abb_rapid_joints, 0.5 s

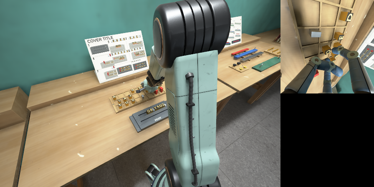R joints 44 11 125 73 8 -64, 359 -355 48, 42 -37 -83, 53 -64 56, 34, tips 0 29 103, 20 11 147, -20 12 147. Torso joints 204. Base. Camera 28 146 577, 45 -57 -69, -78 -62 0
MoveAbsJ [44.2,11.1,124.9,73.3,7.6,-64.0], vmax, fine, tool0;
g_MoveTo 33.6;
Set_thumb [0.0,28.5,102.5];
Set_index [20.0,11.5,146.7];
Set_middle [-19.7,11.5,146.7];
Set_torso [204.2];
Set_base [0.0,0.0,0.0];

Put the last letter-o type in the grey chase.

MoveAbsJ [41.9,11.7,118.7,10.1,14.9,8.3], vmax, fine, tool0;
g_MoveTo 33.4;
Set_index [19.6,11.5,146.8];
Set_middle [-19.8,11.6,146.6];
